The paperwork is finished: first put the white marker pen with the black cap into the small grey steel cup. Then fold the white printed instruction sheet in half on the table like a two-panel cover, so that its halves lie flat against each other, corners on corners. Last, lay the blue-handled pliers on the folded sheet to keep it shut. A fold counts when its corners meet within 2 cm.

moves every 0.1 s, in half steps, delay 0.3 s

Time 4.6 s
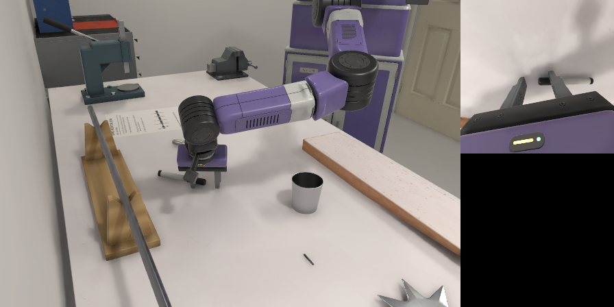C528 R487636458500587550400500501050e567563450

R498436504
R497430505500482500500
R493454510501456498500e553486494
R489474512501438498500e569498498
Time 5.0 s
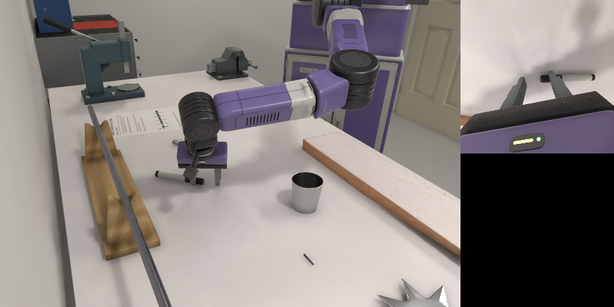C528 R486629458500587550400500501050e567561449

R485486510500432500500e573508502
R486492509502430501500e573512507
R487498507502430501500e570512509
R487502507500432500500e560512511
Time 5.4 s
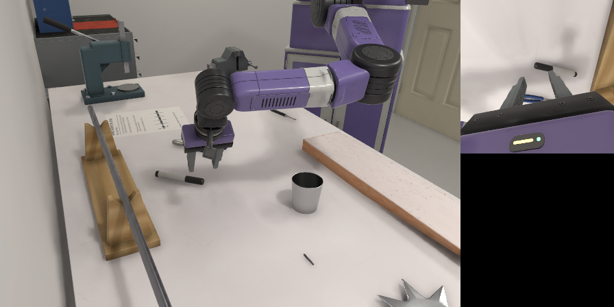C528 R484623460480587545409500460050e580560448

R486510509500432500500e551512511
R486526509500444500500e533518510
R489550508500466500500e514530512
R489554508500484500500e503532511
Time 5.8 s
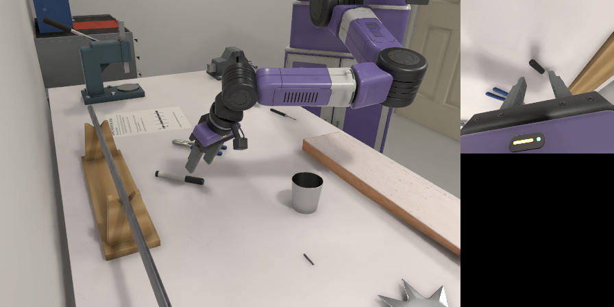C528 R481624461460587529442500419050e593562450

R493544505e496524507
R496526503
R499508502500500500500
hold
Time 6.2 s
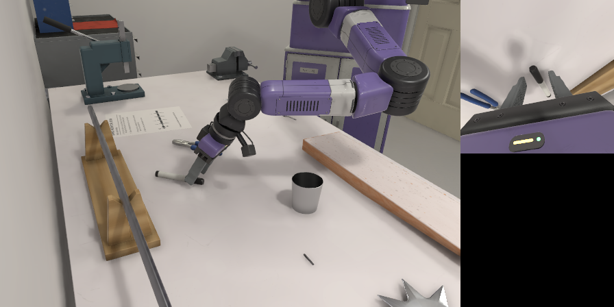C528 R479635462455587522456500410050e594568452

hold
R499498502500500500460
R499498502500500500460
R500498500500500500460
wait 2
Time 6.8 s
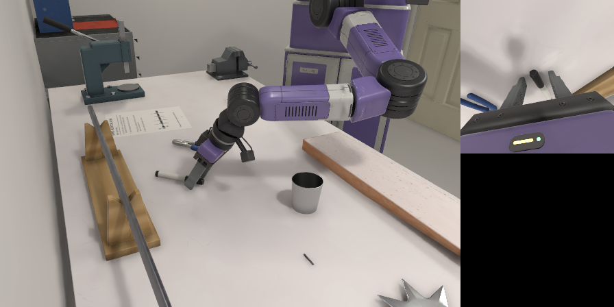C528 R479636463455587522456500410050e594569453

hold
R499498502500500500460
R499498502500500500477
hold
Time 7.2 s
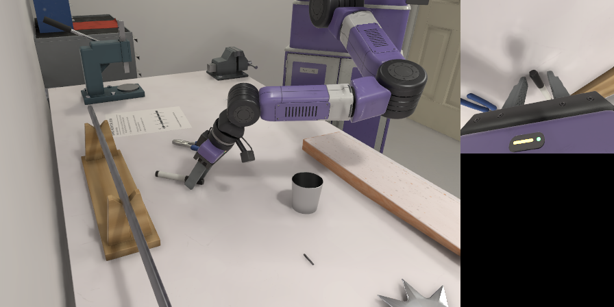C528 R479636462455587522456500410023e594569453

hold
R502488501
R502456501
R509422496497500496500
R533408484492506485500e500420478
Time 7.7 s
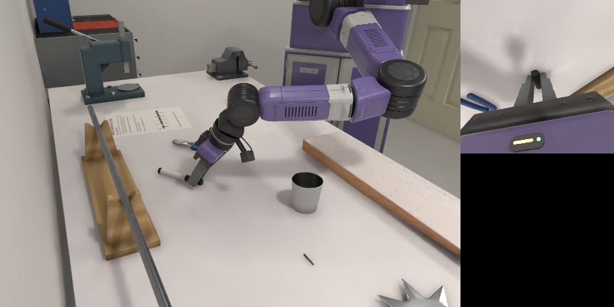C528 R479636463455587522456500410017e594569453

R556410471487510473500e493390474
R571416463482514466500
R583424458479514462500
R592430453477514461500
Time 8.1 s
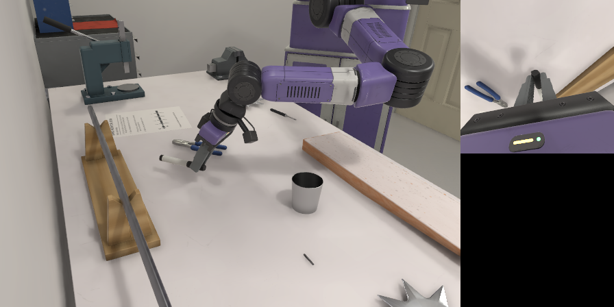C528 R482622461460589520455500411017e595559450

R597436454476516460500e499400502
R599438453474516459500e501402507
R604442453469516459500e504406514
R609446456468516458500e509412518
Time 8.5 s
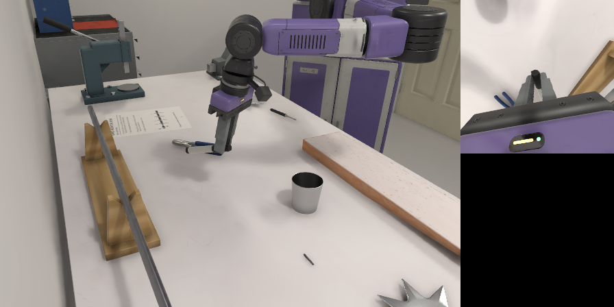C528 R500605451487599508446500416017e594536447

R613450457465518455500e509428518
R615456461461520455500e514468512
R610466467456520454500e515492506
R595482478455518456500e500500500
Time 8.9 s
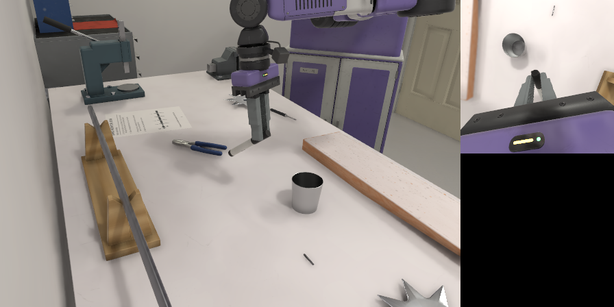C528 R526592440520596482434499425017e597512451

R575496487459516463500
R540500496475510478500
R513498500
hold
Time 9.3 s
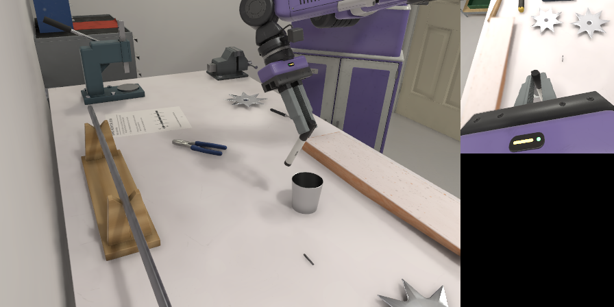C528 R546586433541578453425499434017e599511451

hold
hold
hold
R499500502
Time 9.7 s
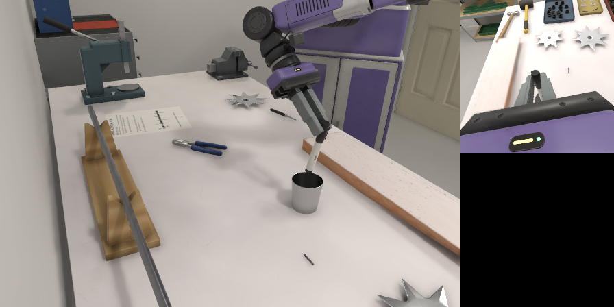C528 R551587433545568443422500437017e597510451

hold
R499500502
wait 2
R499500502
R495520506e479496498
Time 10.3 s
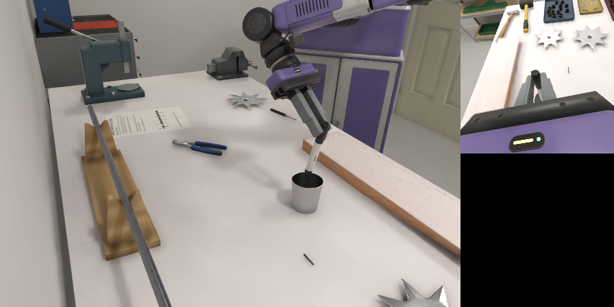C528 R551587433545569443422500438017e597511451

R493542510e464498495
R495556506e469518490
R498564504500500500500e480540487
R499560502e489544487
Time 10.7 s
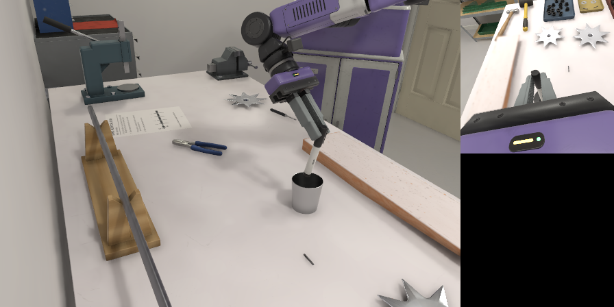C528 R550592433546568443422500437017e593510450

R499552502e489538490
R499540502
R498528504
R501512503
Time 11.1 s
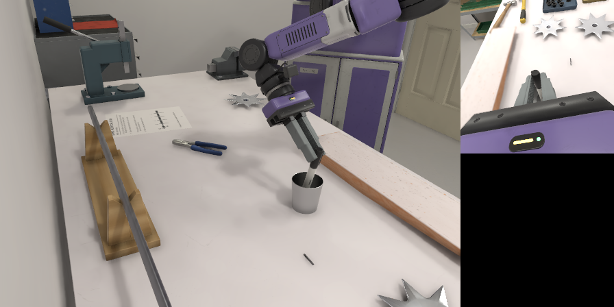C528 R550606434546568443422500437017e589519448

hold
R499500502
R499500502
R499500502500500500519
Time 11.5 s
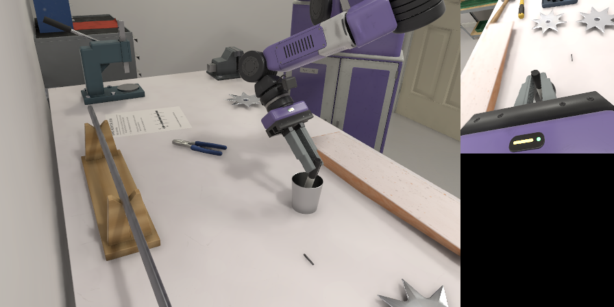C528 R550610434546568443422500437017e589522447

hold
hold
hold
hold
